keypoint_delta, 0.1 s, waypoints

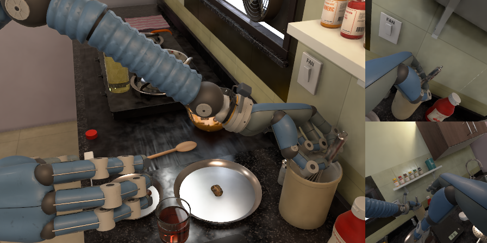R -143 383 427, 63 35 70, 78 -36 -52, 154, tips 26 -17 196, 37 167 199, 7 168 200, -22 168 194. L 321 516 572, 57 54 -62, -75 4 -66, 2, tips 30 -57 174, 32 -96 178, 11 -73 100, -19 -70 89. Camera 702, -1 57 82, 100 1 0

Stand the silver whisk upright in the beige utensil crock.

R500500500501501500501501500 L500501501504498502497499496t501497499i501504498m500499498r500499499
